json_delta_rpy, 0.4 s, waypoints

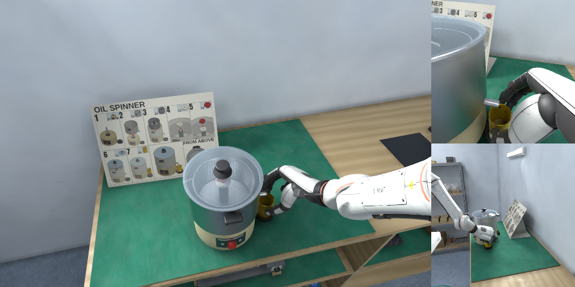R 571 62 88, 1 50 -87, 100 0 1, 42, tips 22 34 176, 33 98 178, 9 98 177, -14 60 80, -31 59 72. Base. Camera 147 224 789, 70 -2 -71, -7 -100 -4

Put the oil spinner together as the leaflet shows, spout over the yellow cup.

{"arm": {"position": {"x": 0.5, "y": 0.2, "z": -6.6}, "rotation": {"roll": 0.0, "pitch": -0.4, "yaw": -0.1}, "grip": 0.20, "thumb": {"thumb_x": -0.2, "thumb_y": 3.4, "thumb_z": -0.5}, "index": {"index_x": 0.0, "index_y": -2.7, "index_z": -0.7}, "middle": {"middle_x": 0.0, "middle_y": -2.2, "middle_z": -0.5}, "ring": {"ring_x": -0.2, "ring_y": 0.3, "ring_z": -0.1}, "little": {"little_x": 0.5, "little_y": 0.0, "little_z": -0.2}}}
